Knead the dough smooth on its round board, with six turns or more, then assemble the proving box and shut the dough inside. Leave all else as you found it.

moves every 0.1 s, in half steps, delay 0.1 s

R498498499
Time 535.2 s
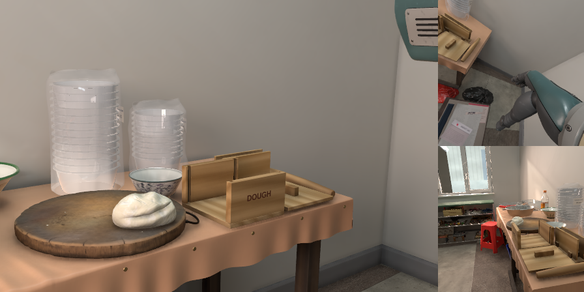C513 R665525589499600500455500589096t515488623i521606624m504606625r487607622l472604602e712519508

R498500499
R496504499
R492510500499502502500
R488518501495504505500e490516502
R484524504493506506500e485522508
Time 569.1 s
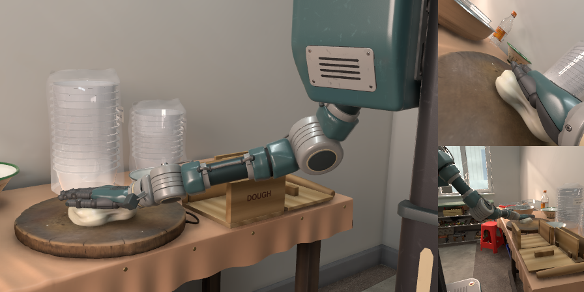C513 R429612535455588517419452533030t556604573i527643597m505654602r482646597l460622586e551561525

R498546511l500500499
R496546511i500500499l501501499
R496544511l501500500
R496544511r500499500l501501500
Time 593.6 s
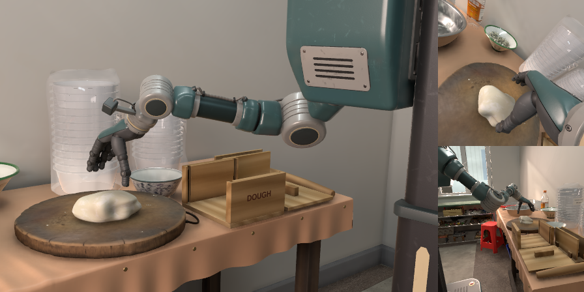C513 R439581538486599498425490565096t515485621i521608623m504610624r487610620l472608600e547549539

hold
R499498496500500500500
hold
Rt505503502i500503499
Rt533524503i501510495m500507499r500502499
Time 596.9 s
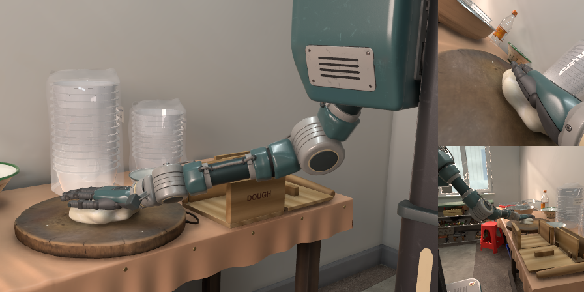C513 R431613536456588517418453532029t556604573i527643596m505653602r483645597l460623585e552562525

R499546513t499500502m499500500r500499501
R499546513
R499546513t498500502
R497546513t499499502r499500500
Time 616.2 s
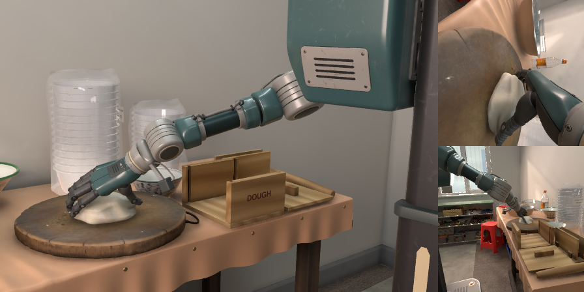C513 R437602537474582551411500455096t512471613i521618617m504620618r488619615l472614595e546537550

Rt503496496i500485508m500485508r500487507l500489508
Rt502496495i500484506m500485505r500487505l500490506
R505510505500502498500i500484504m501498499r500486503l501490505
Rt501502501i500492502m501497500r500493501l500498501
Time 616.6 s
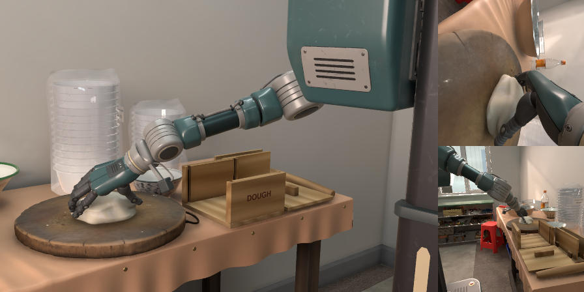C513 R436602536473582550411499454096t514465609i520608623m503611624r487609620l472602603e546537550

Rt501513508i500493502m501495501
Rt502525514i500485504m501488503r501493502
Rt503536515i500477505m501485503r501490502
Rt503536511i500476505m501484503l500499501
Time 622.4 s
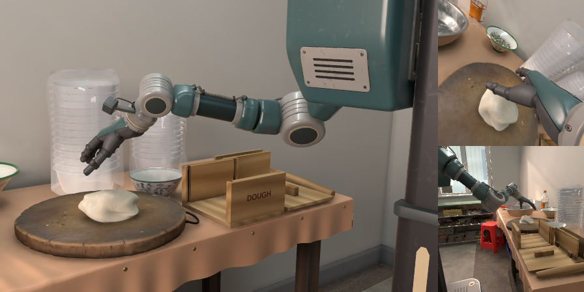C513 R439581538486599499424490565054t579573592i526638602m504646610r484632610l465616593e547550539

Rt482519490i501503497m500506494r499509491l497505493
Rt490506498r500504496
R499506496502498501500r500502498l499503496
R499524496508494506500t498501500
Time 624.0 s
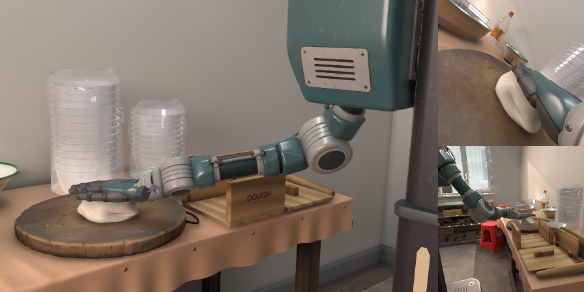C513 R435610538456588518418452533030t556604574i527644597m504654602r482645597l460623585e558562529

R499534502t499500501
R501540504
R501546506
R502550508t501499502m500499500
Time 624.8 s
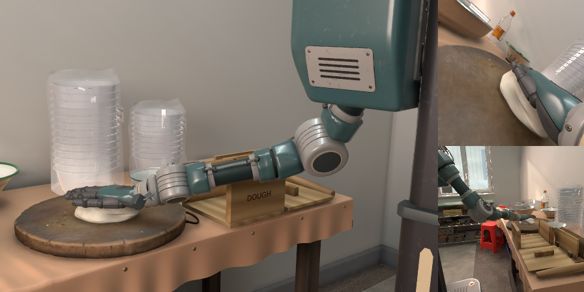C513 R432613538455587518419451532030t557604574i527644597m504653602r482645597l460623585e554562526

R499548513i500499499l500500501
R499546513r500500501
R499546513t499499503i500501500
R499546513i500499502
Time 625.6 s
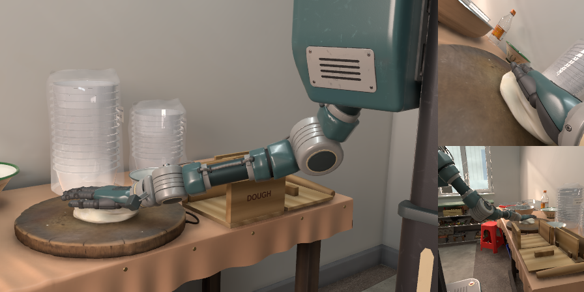C513 R430613539455587518419451532030t556604574i527643597m504653602r482645597l460622586e551562525

Rl500501499
R497500503499500496500
R500494508498500492500t498500502m500500501
R499480515497498488500
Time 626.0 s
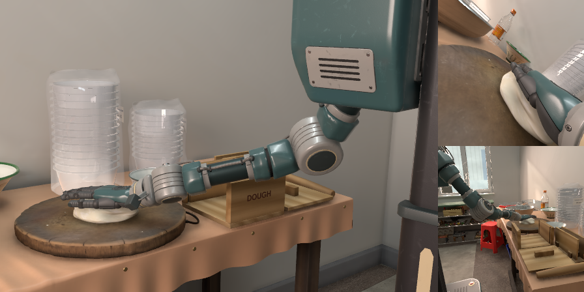C513 R430612539456588518418453532030t556603575i527643597m504653602r482645598l460623584e552561526

R502442510500494482500m501500500
R504418507502490475500t499500500m501501499
R510420500501486471500t499501499m500500499
R516434496503484470500t501501498e482428564
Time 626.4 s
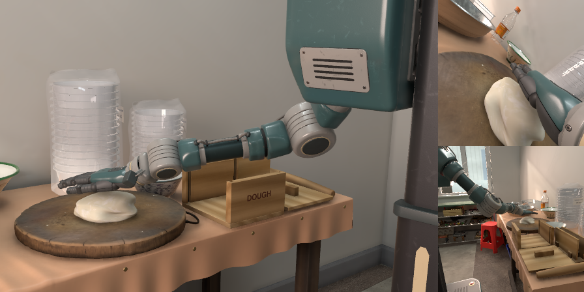C513 R431603541467593517411463528030t555603576i527643597m504653602r482645598l460623585e551553538

R516444498503484470500
R516448498503484469500
R516448498503484469500t501500500
R514452497504484472500
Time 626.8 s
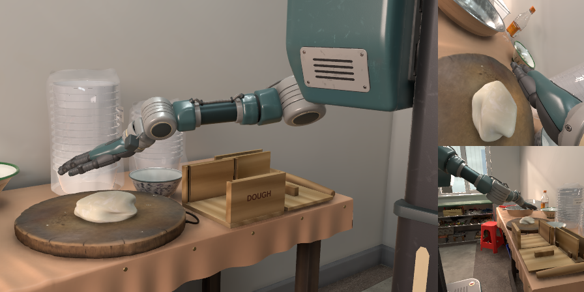C513 R436589542489598518402487514030t556604574i527643597m504653602r482645598l460623585e546535551

R512462497503486477500t501500500
R508474498502490483500t499500500
R504488499
Rt499500500
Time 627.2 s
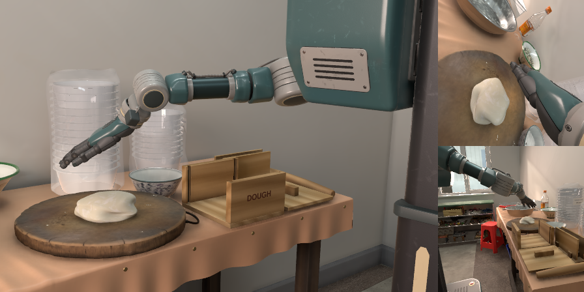C513 R439582542502598520400501505030t556604574i527643597m504653602r482645598l460623585e543530553

R501500498
hold
Rt503499500
Rt522482507i498497503m500497502
Rt530450524i496492507m500494504r502497502l501500500
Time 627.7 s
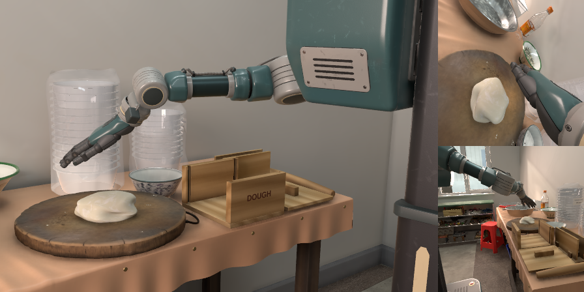C513 R439582542502598520400501505031t557603575i527643597m504653602r482645598l460623585e543529553

Rt513417537i495488509m500483506r503493504l504501500
Rt471398535i496490507m500485504r504488506l507502499
Rt437405513m500485502r503493503l508502499
Rt443441498
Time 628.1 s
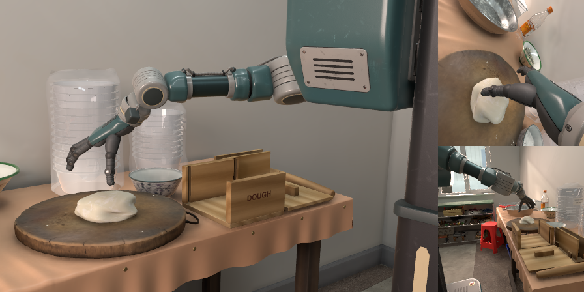C513 R439582542502598520400501505096t565510617i522631606m504636608r486635604l465625584e543529553

Rt465468488r501497500
Rt486488492
Rt494494495
Rt496498497l501500500
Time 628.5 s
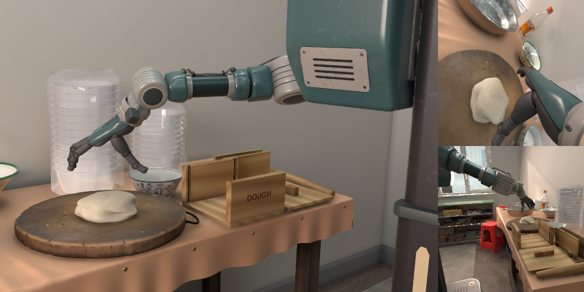C513 R439582542502598520400501505096t517465608i521630607m504630609r487631604l469625584e543529553

R499500496502498500500t499499499l500500501
R501504494507490503500l500500501
R501508494513482503500l500501500
R503512493517478504500
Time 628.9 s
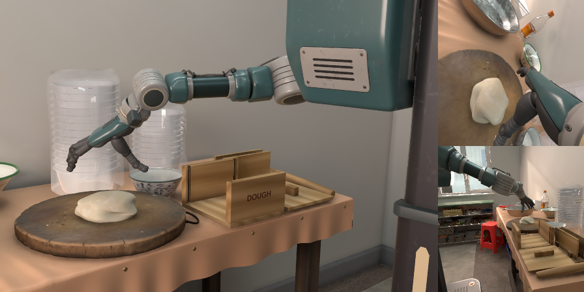C513 R439583542500597524400500500096t515463607i521630607m504630609r487630604l469625584e543530553

R502512491520474506500e508496506
R502512491522472505500
R503512493522472505500
R502514491521474503500
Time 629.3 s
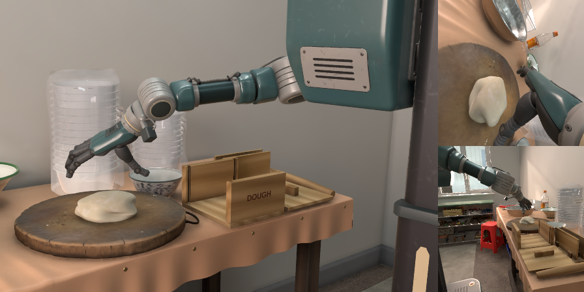C513 R439586541489592539403498478096t515463607i521630607m504630609r487630604l469625583e546529555

R504518491521474503500
R503522493522472505500
R503536495517476504500
R503556495511484504500
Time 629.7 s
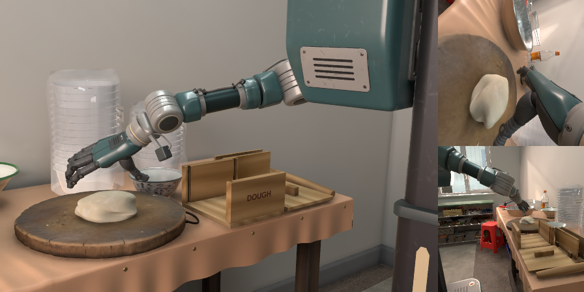C513 R439590540479585548408499461096t515463607i521630607m504630609r487630604l469625583e547530555

R501566496507492503500t500505504i500494505m500494504r500495505l501496505
R501556496t500511509i500488510m500489509r500490509l502492510
R501538498t500512509i500487510m500488510r500489509l502491510
R501518498t500510507i500486509m500488509r500488509l502491509
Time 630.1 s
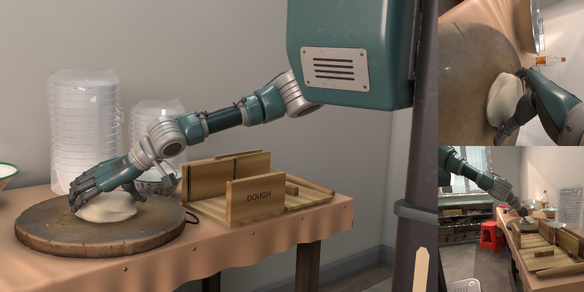C513 R439602540475583550410500456096t515469612i521623614m504625614r487624610l471620590e548536552

Rt500508505i500485509m500486509r500488508l501490508
Ri500486508m500485508r500489507l501489509
Rt500507504i500485507m501485506r500488505l500490507
Ri501491504m501494501r500492503
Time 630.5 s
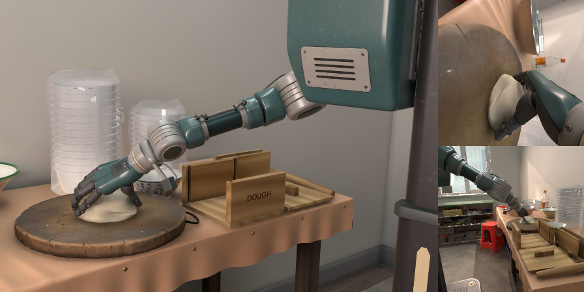C513 R438602539473582550411498455096t514476617i520613621m503615622r487611619l472607600e548537551

R505508505501502496500t501515505i500483506m501490502r500492502l500495503
Rt502531507i500475506m501486502r501493501l500496502
Rt502541506i500469506m501481503r501491501l500496502
Rt501537504i500472504
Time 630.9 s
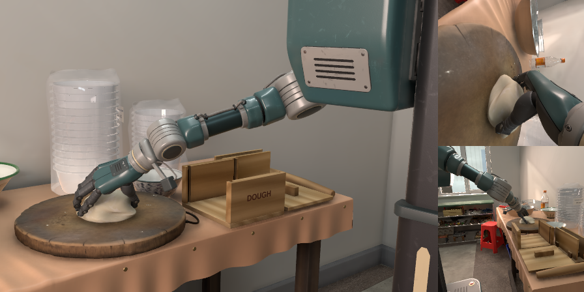C513 R438602539473582550411498455096t515487621i520603625m504606624r487605621l472600604e548537551

Rt501536502i501473501m500484501r500491501l500496502
Rt501532501i501475500r500492500l500496502
R505512505499504496500t501530500m500488500r500492500l500496502
R505510505496508499500t502534501i501472497m500481499r500491500l501495502
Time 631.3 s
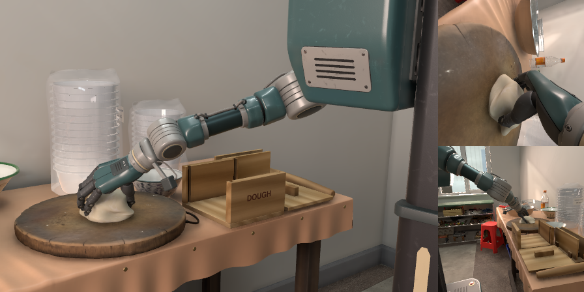C513 R438602539474582550411498455079t515500624i520591626m504597625r487598621l472596607e548537551

R505508505492514500500t502539500i501472496m500481498r500487501l501491502
R503506505486520501500t503538499i501473496r500485501l501490502
R503506505484522502500t504537496i500476496m500485498r501491501l500491501
R503504503484524502500t504536495m499486499r501494500e504510493
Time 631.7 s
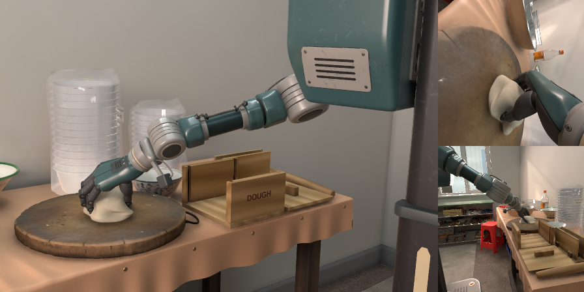C513 R438601540478587545406493467062t511507626i520581625m505587624r487590622l473585609e549540549

R503504503482524504500l500496500
R500502502482524504500t506534494i500479496m499487499l500497500
R502500501482524504500t506533493i500479496m500487498r500494500l500496500
R502498500481524507500t507533493m500487498l500496500
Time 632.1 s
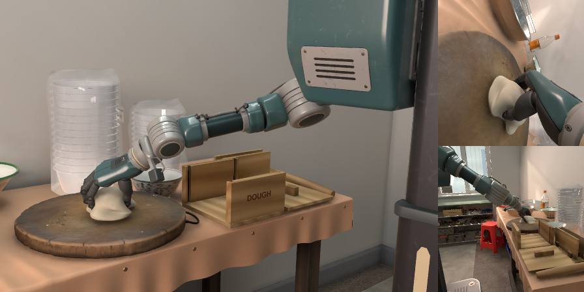C513 R439601540482591537402487484052t510514625i520577625m505584625r488590622l472581609e550542548

R502496500481526507500t507533492i500478495m500485498l500494500
R502492500479528505500t507533490i500476494m499482497l500490500
R501488496475530508500t507530492i501478495r500495500l500490500
R503486495475532508500t505518496i501489498m499490499r500495500l500496501
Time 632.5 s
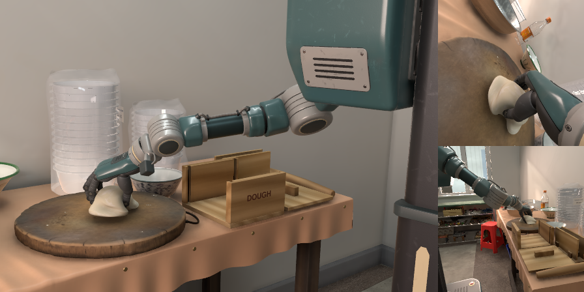C513 R439600540484595528401483503042t512518624i520572625m505578625r488587622l472577609e551545546

R503484495477532507500t503503500i501503500m500499500r500495500l501503500
R501484496477530507500t502497500i500509500m500502500r500495500l501507500
R499484496477530507500t503501500r500493500
R501486496477532507500t503504500i500501500m499499499r500499500l500502500e500510490
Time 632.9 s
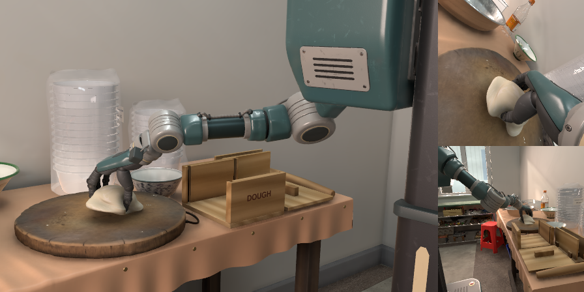C513 R439598539484598513407481531061t513506624i521580625m505583626r488585622l473582609e552550542

R501488496477532507500t503518499i500492499m499495499r500498500l500495500e500512490
R501492498477530507500t503533495i500483498m500490498r500497500l500494500e500516484
R501494498477530507500t504547488i500476495m500486497r500495500e500516482
R501496496477530507500t505544488i500478495m500486497
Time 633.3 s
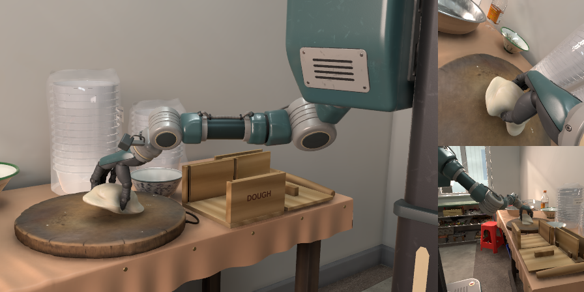C513 R439596539480598499417484554047t514516624i521575625m504581625r488586622l472579609e553553539

R503500495477530507500i500479495m500487497r500495500l500495500
R503502497477530506500t504529492i500483496m500488498l500498500
R503508497477530506500t503524493i500485497
R504516499477530507500t503514497i500492499m499492499r500494500l500499500
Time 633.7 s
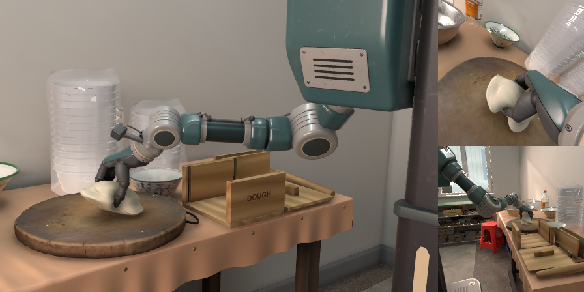C513 R439596538474596488432491573037t513523623i521572625m505578625r488585622l473580609e553556535

R506524499477528506500t502502501i500500501m499496500r499492500
R507526496481524505500t502496501i500503500m499497500r499490500
R507526496486518501500t503496501i500505500m499500500r499493500l499500501
R507524496489510498500t505493500i500510499m499505499r499499500l498506501
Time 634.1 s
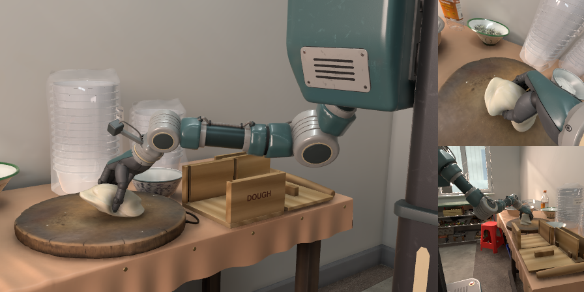C513 R438598539467592481444496583051t511513624i521577626m505580626r488584622l474581609e553559531

R509520494t506489500i500516499m499512499r499506500l498508500
R509516494t506484499i499522498m499518499r499512500l499512497
R507514496t506479498i499522498m499523498r499514500l500512495
R506512499t504476495i500512500m498527498r498520499l500513494
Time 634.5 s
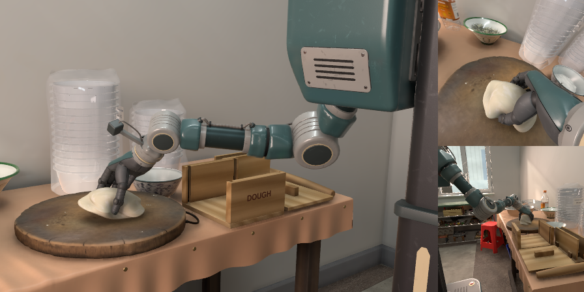C513 R438598538466592480446498584082t516499624i521597624m505594625r489595621l472593608e553559530

R504500499499500496500t499487497i500509499m499523496r497520497l500510495
R503474497505494495500t497497499m500506499r497517496l499509495
R499450496512486491500i500502499m501495501r500503499
R497442495518480488500t498503500m501492502r501495501e483470531
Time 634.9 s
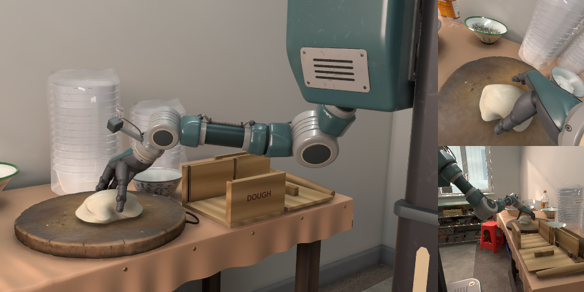C513 R439595538469593481444498583096t516483621i521608623m503616622r486618618l472606601e553559531

R497444495522478487500r501492502e479466532
R497452497522478487500
R497460497520478487500
R497470497518480488500
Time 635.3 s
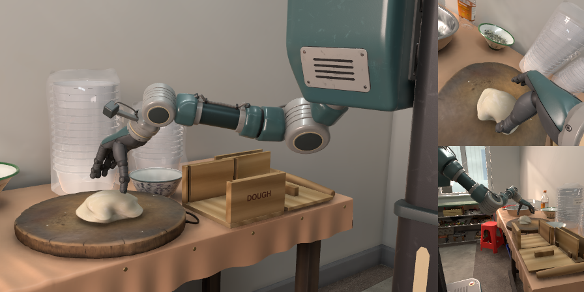C513 R439584538481598492431492572096t515485621i521605624m504610624r487611620l472608600e549553537

R499480496512486491500
R499490496
R499496496502498500500
hold
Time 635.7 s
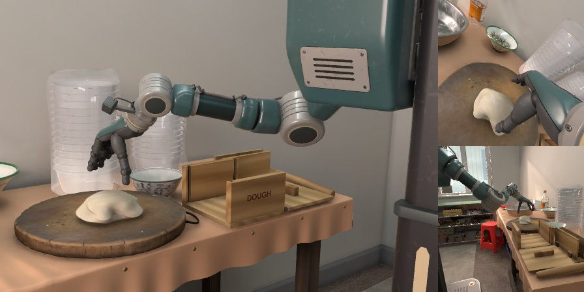C513 R439581538486599499424490565096t515485621i521605624m504610624r487610620l472608600e547549539

hold
Rt502501501i501505498
Rt527518504i502514493m500505499r500501500
Rt554549494i503521488m500519495r499510496l498502499
Rt558579475i504529481m500530489r497520490l495504497
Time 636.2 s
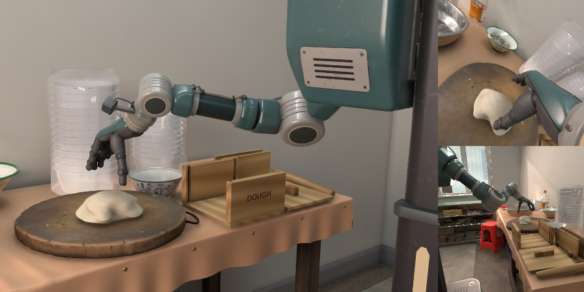C513 R439581538486599498424490565096t541501624i522615620m504616623r487613619l471608600e547549539

Rt527593456i504527479m500534482r496525485l491511490
Rt492575458i504522480m500525483r497519487l491512488
Rt478544475i502510490r498512491
Rt483518490i501504495r499508493
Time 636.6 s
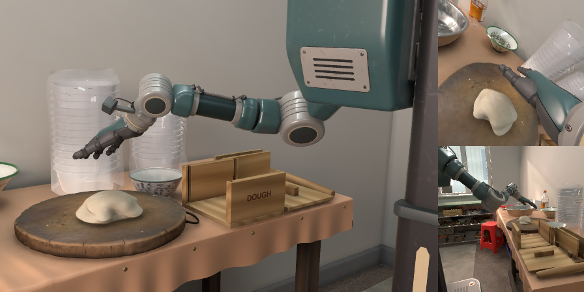C513 R439581538486599498424490565039t570592581i526641600m504650605r483637605l463618592e547549539

Rt491506497i500502497m500502498r499506494l498503496
R501506498502498501500t494503499l499503496
R501522494506494507500i500503497
R500538492511490510500
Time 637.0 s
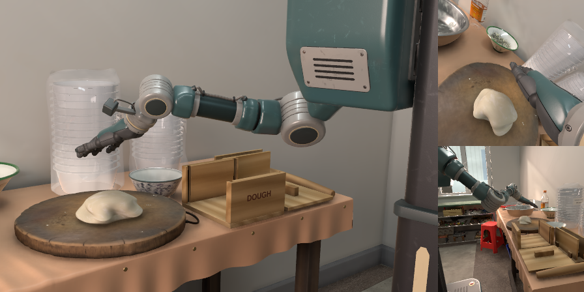C513 R439582538485599499424489564030t556603575i526642599m504654602r482644598l461621588e547550539

R500550490515486513500i500502497
R498558490518484516500i500502498
R498562490519482518500i500500499
R496560491519482518500i500499500
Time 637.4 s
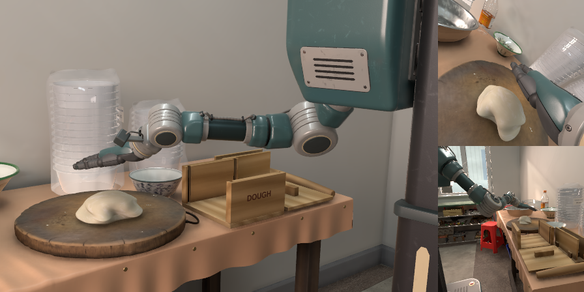C513 R438593537474596508420474553031t555604575i527645596m504654602r482645598l461622587e553554537

R496560491519482518500i500499501
R496558491518482516500
R496550493513486513500
R497540495509490510500
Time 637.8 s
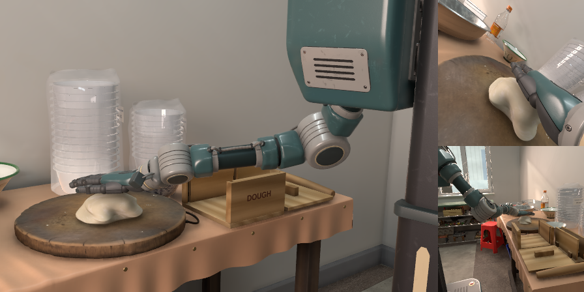C513 R436606536460590516418457538030t555604575i526644597m504654602r482645598l460622587e558560532

R497532497
R498528500502500501500
R499530502l499502497
R499534502l499502497
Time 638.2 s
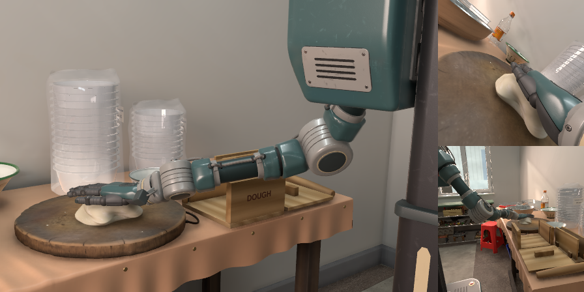C513 R435610535456588517419452533030t555604574i526644597m504654602r482645598l460622587e558562528

R499540504l499503496
R499546506m501499501
R499550506l500502496
R499550506l500502496
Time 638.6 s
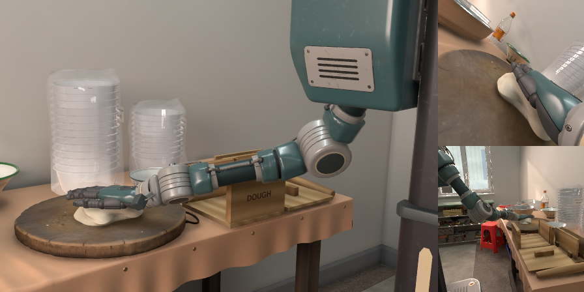C513 R434612535455587518419451533030t555604574i526644597m504654602r482645598l459624584e556563526

R498550509l500502496
R498548511t500500501l500502496
R498548511l500502495
R498548511l500503494
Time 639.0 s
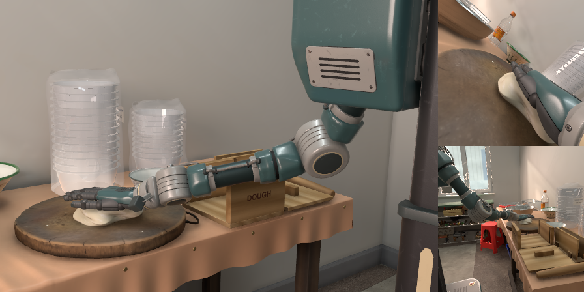C513 R432613535455587518419451533030t557604574i526644597m505653602r482645597l459624583e554563525

R498548511t500499501i501499501l500503493
R496548511t498500502l500503493
R496546511l500503494
R498546511l500502494
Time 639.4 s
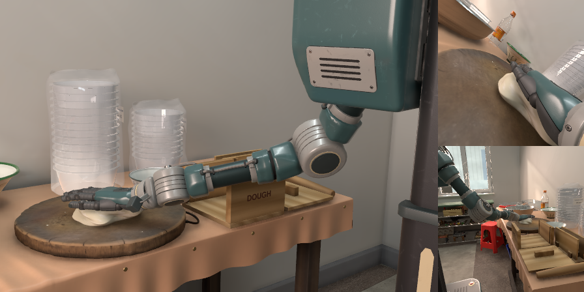C513 R431613536454587518419451533030t557604574i527643597m505653602r482645597l459627580e553563524

Rl500502495
Rl500501495
R502546510t498500502m499500500l500501496
Rt497500502i499500500r501500500
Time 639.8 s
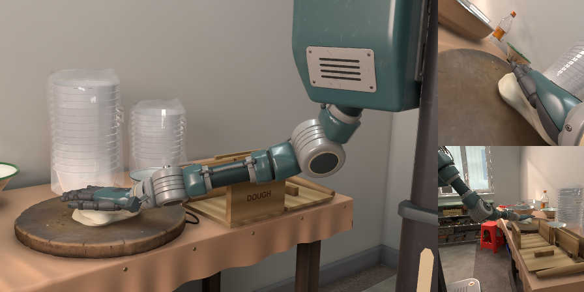C513 R430613536454587518419451533030t557604574i527643597m505653602r482645597l459628576e552563524

Rl500498502
Rt499500501i499501499l500497504
R497502503499500496500t499500501l501495507
R500494508500498490500m501500501l500498504
